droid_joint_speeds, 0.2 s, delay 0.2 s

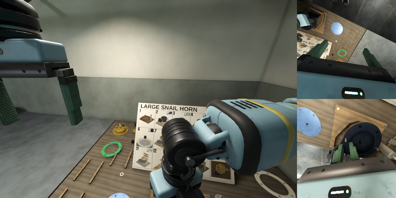R joints 143 25 -102 120 -73 78 70, 385 -62 109, 1 0 -100, 35 -94 0, 19. L joints 158 40 -81 100 -51 115 -108, 388 191 369, 0 0 -100, 0 100 0, 110. Torso joints 372. Base. Camera 220 0 464, 94 0 -34, 0 -100 0

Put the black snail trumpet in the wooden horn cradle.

[-0.03, -0.01, -0.03, 0.03, -0.08, -0.04, 0.03, 1.00, 0.00, 0.00, 0.00, 0.00, 0.00, 0.00, 0.00, 0.00, 0.000, 0.000, 0.000, 0.00]
